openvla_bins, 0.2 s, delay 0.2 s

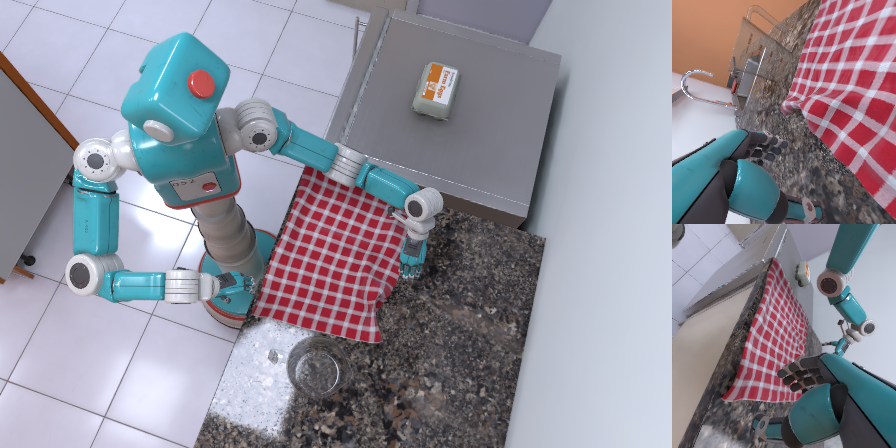R -205 144 1114, 14 56 81, 78 -56 26, 38, tips 10 7 82, 14 55 83, 3 55 83, -8 55 80, -18 56 72. L 162 85 1183, 17 41 89, 38 -86 33, 55, tips 10 1 82, 14 -63 83, 2 -65 83, -8 -64 80, -18 -63 70. Camera 2122, 3 -36 -93

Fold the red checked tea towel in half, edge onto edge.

128 128 128 128 128 128 151 128 128 128 128 128 128 128 128 128 128 128 128 128 128 128 120 139 125 128 105 90 149 129 115 127 128 135 128 128 130 128 128 128 128 128 128 128
